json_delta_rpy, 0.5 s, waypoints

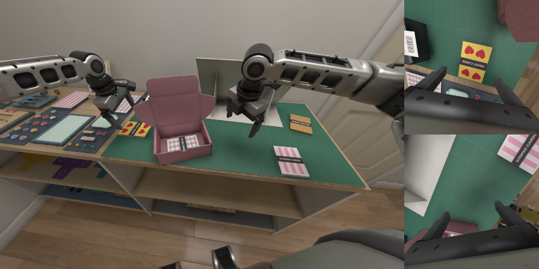R 437 -234 129, 13 -8 -99, -94 -34 -10, 103. L 619 176 105, 19 -8 -98, -90 39 -21, 110. Base. Head -14 45. Camera 119 -19 435, 69 -17 -71, -24 -97 0

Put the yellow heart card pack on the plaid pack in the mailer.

{"right": {"position": {"x": -21.5, "y": -140.6, "z": -8.8}, "rotation": {"roll": -5.4, "pitch": -1.5, "yaw": 12.9}}, "left": {"position": {"x": 0.4, "y": 0.0, "z": 0.1}}, "head": {"pan": 0.1, "tilt": 0.0}}
